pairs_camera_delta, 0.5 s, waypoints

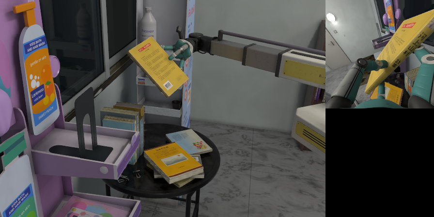R 34 -209 1428, -48 41 -77, -61 48 63, 85, tips 0 12 132, 58 43 144, -53 39 145. Camera 915, 1 -90 -44

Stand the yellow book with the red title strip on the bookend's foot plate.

position x=-71 y=+35 z=-95 rotation rx=+7.1 ry=-18.6 rz=+13.9 grip=-15 thumb thumb_x=+0 thumb_y=+9 thumb_z=-9 index index_x=-1 index_y=-9 index_z=+1 middle middle_x=+6 middle_y=-12 middle_z=+1
